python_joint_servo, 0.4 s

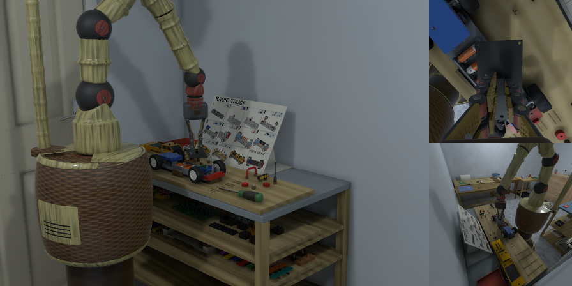R joints 22 3 38 111 0 28 -59, 426 -158 124, 0 0 -100, 60 -80 0, 11. Torso joints 250. Camera -1469 -1260 697, 85 46 -25, 47 -88 -1
arm.servo_j([0.383, 0.055, 0.659, 1.931, -0.001, 0.497, -1.029])
arm.gripper.move(0.011)
torso.move(0.250)

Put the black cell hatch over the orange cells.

arm.servo_j([0.354, 0.028, 0.687, 1.977, 0.006, 0.448, -1.524])
arm.gripper.move(0.000)
